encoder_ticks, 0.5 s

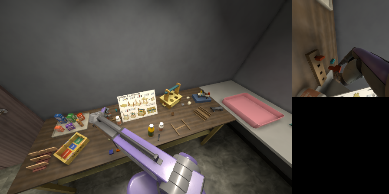R joints -36 78 200 -56 -60 27, 732 301 107, 20 -65 -73, 96 28 0, 3, tips 15 31 121, 15 64 123, 7 32 70, -8 28 65, -17 31 56. Torso joints 691. Base. Camera 35 146 897, 70 -23 -67, -31 -95 0
1641,2931,200,1413,1371,2351,3,15,31,121,15,64,123,7,32,70,-8,28,65,-17,31,56,691,0,0,2048

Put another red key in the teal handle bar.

1657,3005,175,1449,1340,2272,0,19,63,105,22,28,107,7,32,71,-8,28,64,-16,31,58,691,0,0,2048
